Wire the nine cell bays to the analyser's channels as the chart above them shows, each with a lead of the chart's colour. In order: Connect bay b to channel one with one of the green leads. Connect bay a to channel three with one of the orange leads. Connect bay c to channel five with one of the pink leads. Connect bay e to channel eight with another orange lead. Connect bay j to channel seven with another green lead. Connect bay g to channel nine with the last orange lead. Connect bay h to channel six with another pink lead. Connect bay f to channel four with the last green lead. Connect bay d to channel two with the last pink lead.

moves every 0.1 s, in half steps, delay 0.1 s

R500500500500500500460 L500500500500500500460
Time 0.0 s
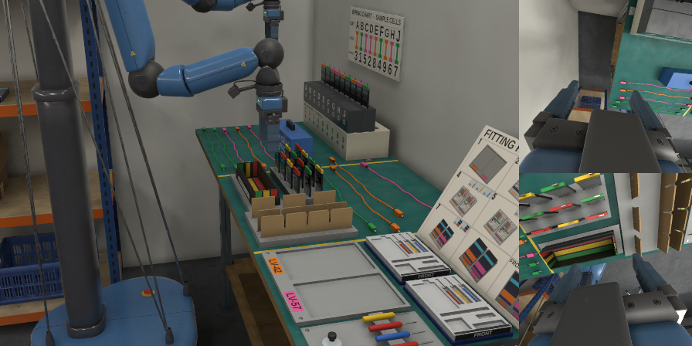C521 R505616601500600500518500402094e428575613 L511582820500600500518500402094e450535769

R500500503500500500460 L498502494500500500460
R499498506500502497460 L498506484500498497460
R498496511501506494500 L496514466503496493500
R497496520501508494460 L491522445502494489460
R495496528501512492460 L488532428502494486460
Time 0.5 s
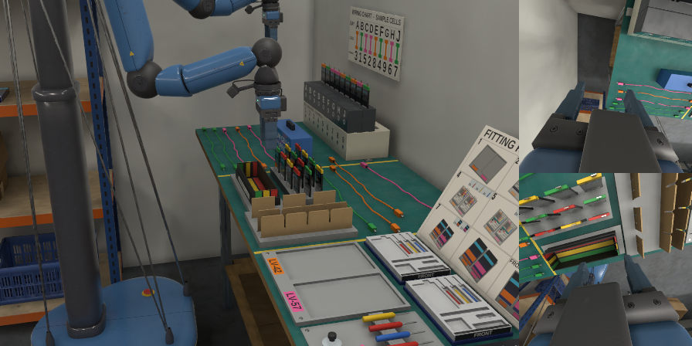C521 R505616603502600500515500401058e427575613 L511585814504600501520500402065e448541766

R494494533502516489473 L487536419504492485466
R493492539501516487500 L486538414504492485500
R493492542500518486500 L485536413504492485500
R492494545500518486500 L485536413504492485500
R494496546501518484500 L485536413504492485500
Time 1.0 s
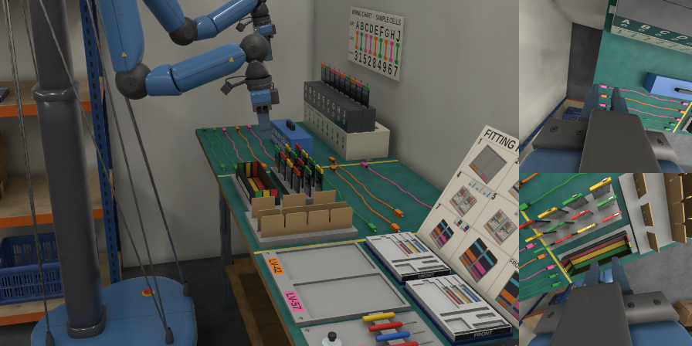C521 R504614614514599499500499400024e419576615 L507594791518598506528501404024e434561749

R495496545501518484500 L485536413505490487500
R495494545500518486500 L482534412504490488500
R494494546500518486500 L482532412504492488500
R494496546498518484500 L482532412504492488500
R495498545497518485500 L482532412504492488500
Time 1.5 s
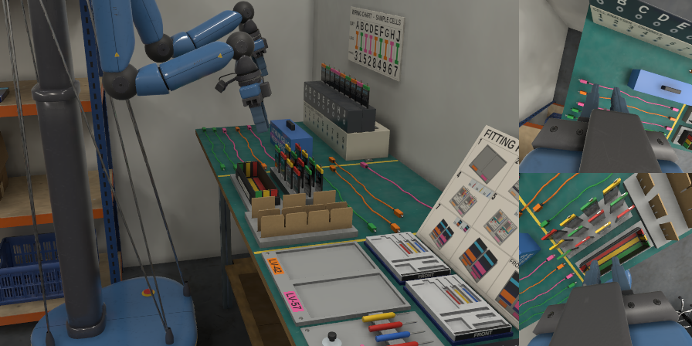C521 R502613627527596495482500402024e411576615 L502604767529595513536501407024e416572732

R494498543498518487500 L480530413504492488500
R495498538499514488500 L481528418502494489500
R496498532499510491500 L481524425503494490500
R497498524498508494500 L485518444503494493500
R499500513499506496500 L492512464501498494500
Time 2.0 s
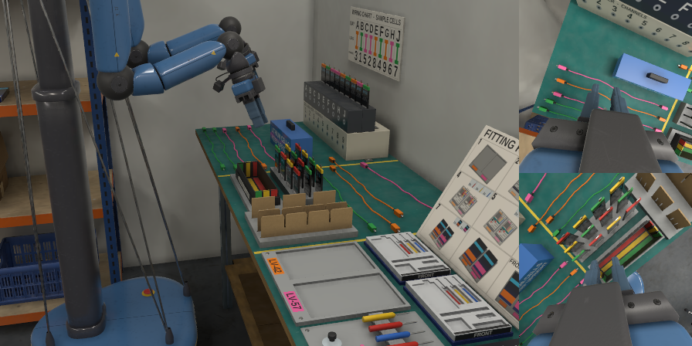C521 R501613637537592488468500405024e408576614 L497611745538591519543501410024e399576722

R500500507 L496506481
hold
R500500500500500500500
hold
hold
R500498500 B503502503
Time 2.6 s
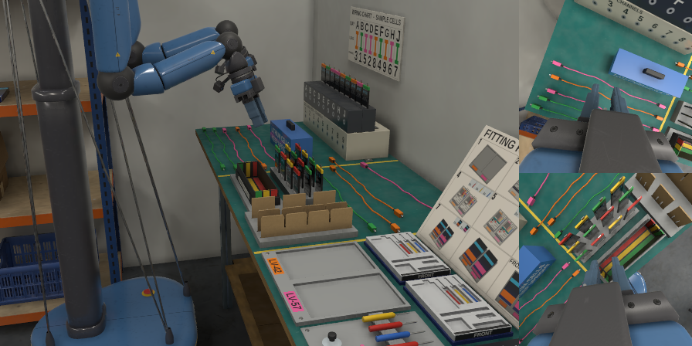C521 R501613638538592486466500406024e408576613 L496613741539590519543500410024e395576721

L500500500500498500500 B509508511
B517515521
B524520530
B529524535
B530526537
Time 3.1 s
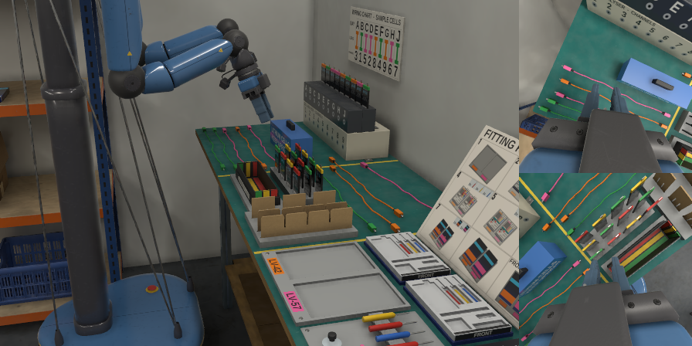C521 R507612651539592489472501404024e417576622 L496612754538590522549500413024e397576729

B529525536
B524521530
B517515522
B508507512
hold
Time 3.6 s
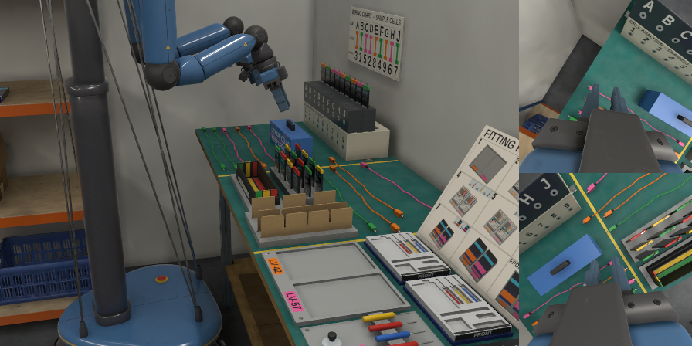C521 R520613684539592493484499401024e433576641 L497613784535590525559499420024e401576745

hold
hold
hold
hold
hold
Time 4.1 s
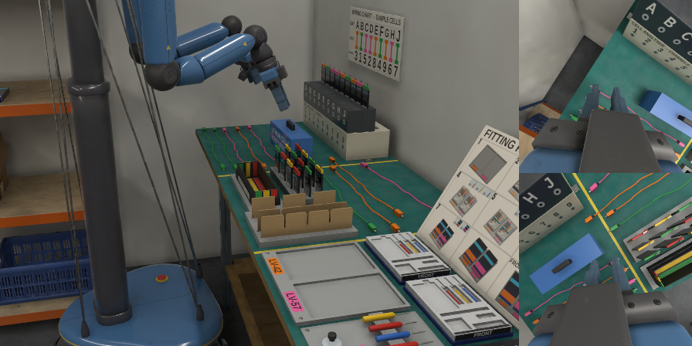C521 R520613683540592494485500401024e433576642 L496612783535590526560500420024e401576746

hold
hold
hold
hold
R496500498500504500500 L496500501500496500500
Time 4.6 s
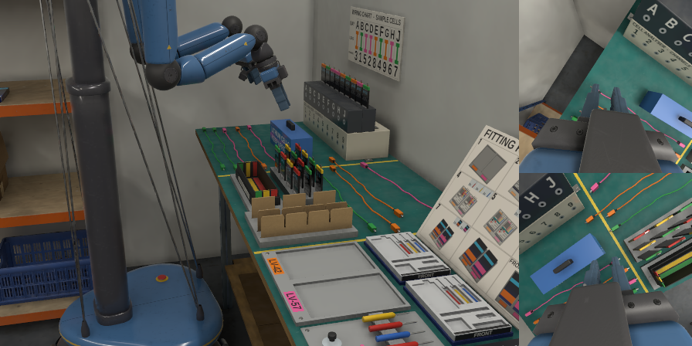C521 R520613684540592494485500401024e433576642 L496613784535590526560500420024e401576746

R490502500501508502500 L490502500500492500500
R480504497502516503500 L480504497500484500500
R471504491505524504500 L472504495500476500500
R465506488505530504500 L465504493500472500500
R460506489505532504500 L461506491500468500500
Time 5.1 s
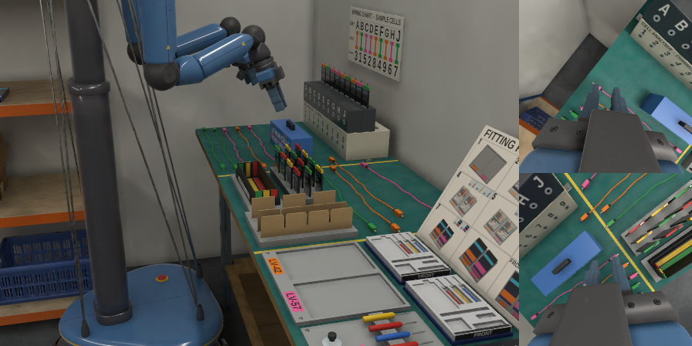C521 R516613683537593491473502404024e432576641 L492613783532590530569500428024e398576745

R460506489505532504500 L461506491500466500500
R460508489506534505500 L461508493500468500500
R461508491508534504500 L461508493500468500500
R461508491507534503500 L460508492500466500500
R460508489507532503500 L460506492500466500500
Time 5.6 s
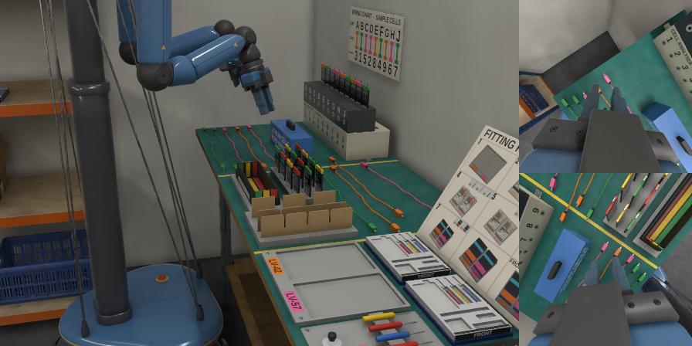C521 R505615680530594486444506418024e428576637 L481615781521590538588500452024e391576744

R459506487508532504500 L460506492501466502500
R459506487508534504500 L460506492501466502500
R460506489507534503500 L460506492500468500500
R459508490507534503500 L461508493500468500500
R460508492507532503500 L461508493498466501500
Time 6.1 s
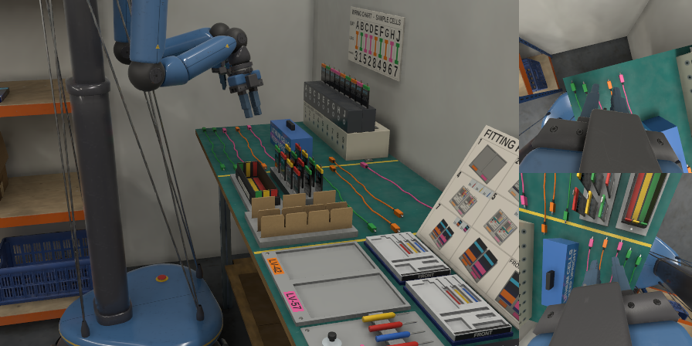C521 R494617677523596484420509440024e423575632 L470617779508590544599500483024e387576743

R460506489507532503500 L460506492498466501500
R460506489507532503500 L460506492500468500500
R463508489507530503500 L465506493500470500500
R470506492506526501500 L471504494500474500500
R478504493506520501500 L478504496500482500500
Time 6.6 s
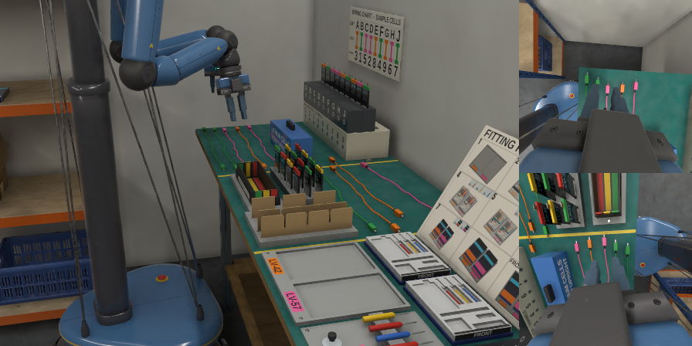C521 R483619674516598484406510468024e419573626 L459619777494590543599500514024e384575743

R486502498503512500500 L486502498501490502500
hold
L500500500500498500500
hold
hold
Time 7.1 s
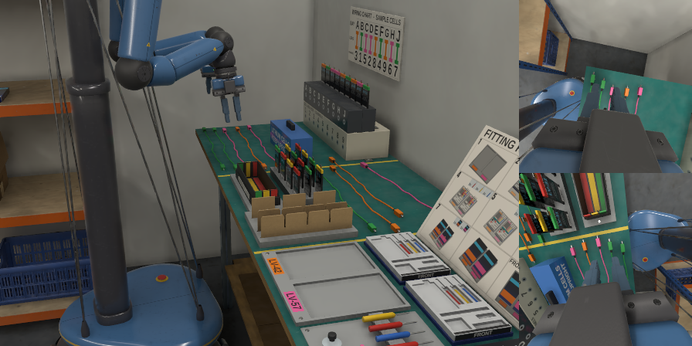C521 R480620673514598485403511478024e417572624 L456620776489590543597500524024e383575743

R499500498 L500500500
R499508498e497508500 L500508500e500508500
R500524500e500524500 L500524500e500524500
R500538500e500538500 L500538500e500538500
R500548500e499542498 L500548500e500542500
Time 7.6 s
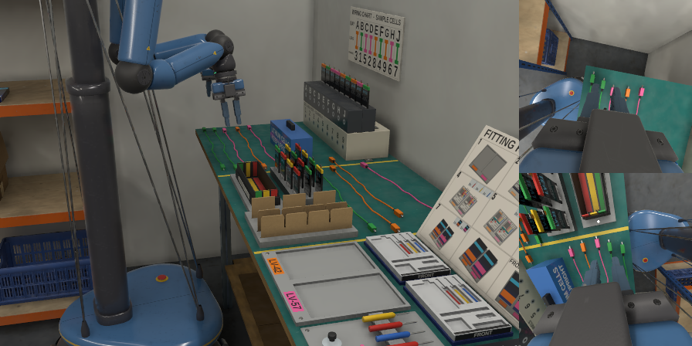C521 R479624673514598485403511478024e417574624 L456624776489590543597500524024e383578743

R500550500e499540498 L500550500e500542500
R500544500e500540500 L500546500e500540500
R500540500e500540500 L500540500e500540500
R500538500e500540500 L500538500e500540500
R500538500e500540500 L500538500e500540500
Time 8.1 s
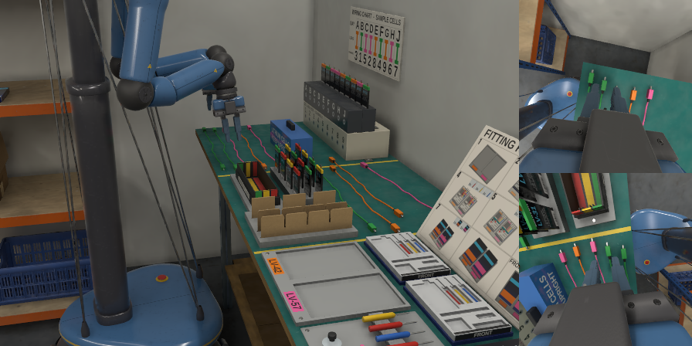C521 R479637673514598485403510478024e417586624 L456636776489590543597500524024e383589743

R501534502e500540500 L500534500e500540500
R501524502e501540502 L500524500e502540499
R500510500
hold
hold
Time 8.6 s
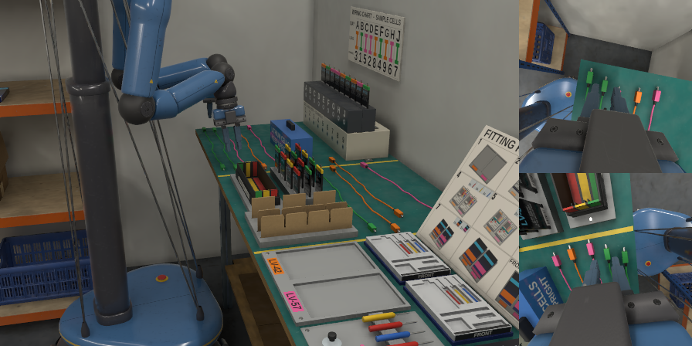C521 R480643673514598485403511478024e417596624 L456643776490590543597500524024e383599743

hold
hold
R500514500 L500514500
R502530499 L500530500
R503548500 L500548503497502500500
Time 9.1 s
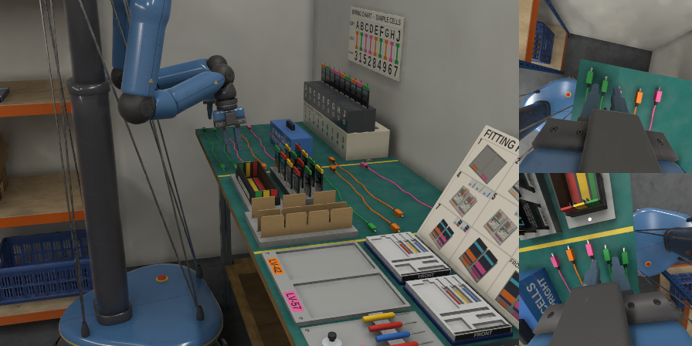C521 R480645673514598485403510478024e417595624 L456645776489590543597500524024e383599743

R503560500 L498560504
R503552500 L498552504
R502534499 L501534504
R500516500 L500516503
hold
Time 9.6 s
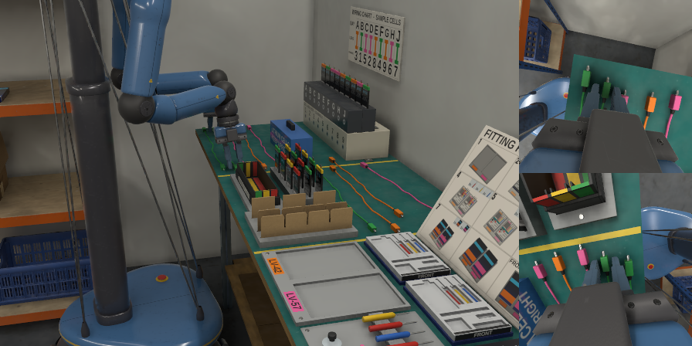C521 R480658673514598485403510478024e417595624 L456657777490590542597500523024e383598743

hold
R500500500503500500476 L500500500500500500476
hold
hold
hold
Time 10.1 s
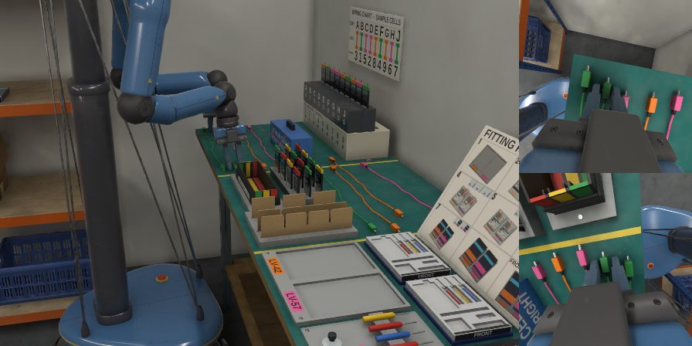C521 R480658673514598486403510478018e416595624 L456657777490590542597500523014e383598743

hold
hold
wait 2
R501490504500496500500 L502490496500504500500
R500480510499490498500 L504480495500510500500
R503464525500482497500 L510468493500518497500
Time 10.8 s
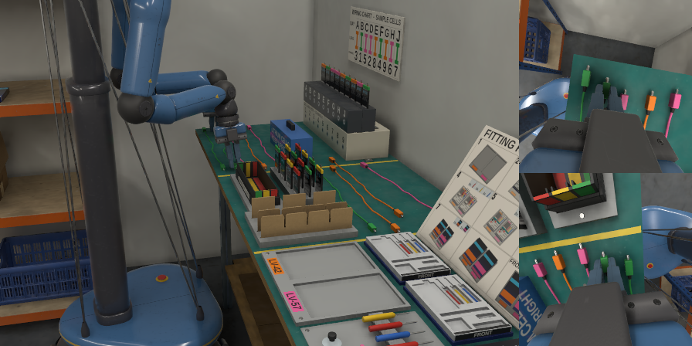C521 R480656673514598486404511476012e417595624 L456656777491590542598500521012e382598743

R506454540503474498500 L515460494499526496500
R517454559502470496500 L527456500499530496500
R529458575503468493500 L540458508499534496500
R537462584505466494500 L552462517498534494500
R540466587507466495500 L556466524497534492500
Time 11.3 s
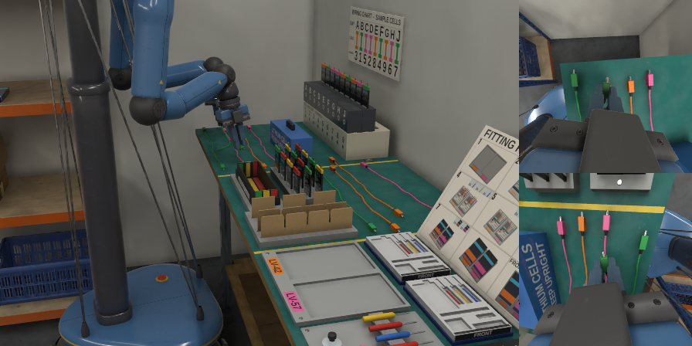C521 R485645689522597493414516451012e424597628 L463645777506591542600496494012e381598743

R538468588505466494500 L556468524497534492500
R538466588507466493500 L556468524497534492500
R538466588508466494500 L556468524497534492500
R538468588508466494500 L559470524497536492500
R541472589508466494500 L559476524498536494500
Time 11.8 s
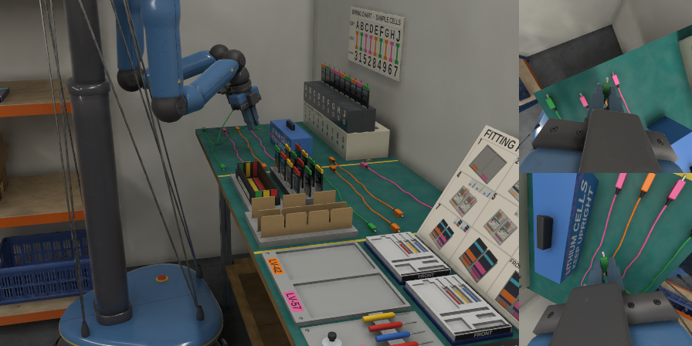C521 R496636713527596507435524427012e436600643 L479636784525591534592489462012e388599742

R541474589509466496500 L562480525498534494500
R541476589509466496500 L565484525495534493500
R542478588509466496500 L565488525495534493500
R544478589510466497500 L566494527495534493500
R543480592510466497500 L568498527495534493500
